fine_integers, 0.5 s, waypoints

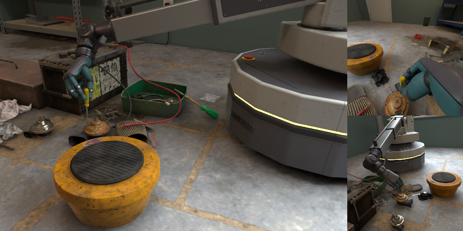R 766 -205 155, -25 48 -84, 90 43 -1, 6, tips 13 37 122, 24 58 122, 6 58 123, -8 29 64, -17 31 57. Camera 793 685 517, -31 -84 -45, -94 34 3
76585,-20451,15524,-13990,-22162,-3961,643,1320,3653,12182,2394,5809,12199,642,5783,12279,-767,2895,6449,-1677,3102,5673

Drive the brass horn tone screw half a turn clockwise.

76570,-20453,15129,-13990,-22166,-3959,0,1723,5453,11482,2198,4859,11926,556,4971,11887,-792,2926,6308,-1621,3105,5754
